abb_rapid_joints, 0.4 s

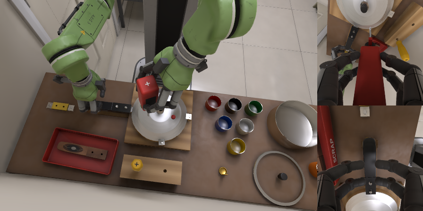R joints 3 -24 79 47 136 127 -48, 477 -217 89, 0 1 -100, -100 0 0, 17, tips 18 -17 130, 18 16 131, -18 17 131, -18 -16 130. L joints -17 -15 81 59 155 128 7, 518 -26 265, 23 -43 -87, 88 47 0, 35, tips 18 25 146, 18 -26 146, -18 -26 146, -18 25 146. Torso joints 770. Base. Camera 716 1 695, -38 0 -93, -12 99 4
T_ROB_R: MoveAbsJ [3.1,-24.4,79.1,46.9,135.5,126.7,-48.1], vmax, fine, tool0;
T_ROB_R: g_MoveTo 16.8;
T_ROB_R: Set_thumb [18.5,-16.5,130.1];
T_ROB_R: Set_index [18.4,16.3,130.6];
T_ROB_R: Set_middle [-18.4,16.5,130.5];
T_ROB_R: Set_ring [-18.4,-16.2,130.4];
T_ROB_L: MoveAbsJ [-16.9,-15.4,81.3,59.3,155.0,128.2,7.5], vmax, fine, tool0;
T_ROB_L: g_MoveTo 35.3;
T_ROB_L: Set_thumb [18.0,25.1,145.9];
T_ROB_L: Set_index [18.4,-26.1,146.0];
T_ROB_L: Set_middle [-18.4,-26.1,146.2];
T_ROB_L: Set_ring [-18.4,25.3,146.0];
Set_torso [770.2];
Set_base [0.0,0.0,0.0];

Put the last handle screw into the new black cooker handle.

T_ROB_R: MoveAbsJ [6.9,-24.0,80.2,45.8,134.8,127.5,-52.4], vmax, fine, tool0;
T_ROB_R: Set_index [18.4,16.3,130.4];
T_ROB_R: Set_middle [-18.4,16.8,130.7];
T_ROB_R: Set_ring [-18.4,-16.4,130.3];
T_ROB_L: MoveAbsJ [-30.4,-20.4,78.8,67.5,149.5,120.4,31.4], vmax, fine, tool0;
T_ROB_L: g_MoveTo 20.5;
T_ROB_L: Set_thumb [17.9,0.1,135.8];
T_ROB_L: Set_index [19.4,10.9,129.0];
T_ROB_L: Set_middle [-17.4,10.9,130.1];
T_ROB_L: Set_ring [-17.4,-10.7,130.0];
Set_torso [771.2];
Set_base [-0.2,0.1,0.0];
